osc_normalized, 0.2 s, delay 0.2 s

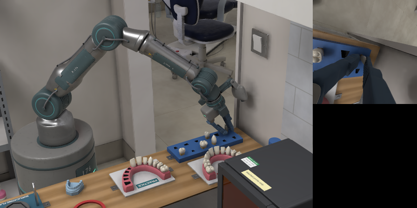R 713 182 31, 27 35 -90, 55 71 44, 15. Camera 1175 -1347 958, -40 80 -46, 90 43 -4

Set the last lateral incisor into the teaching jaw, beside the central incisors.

[0.000, 0.000, 0.000, 0.000, 0.000, 0.000, 0.99]
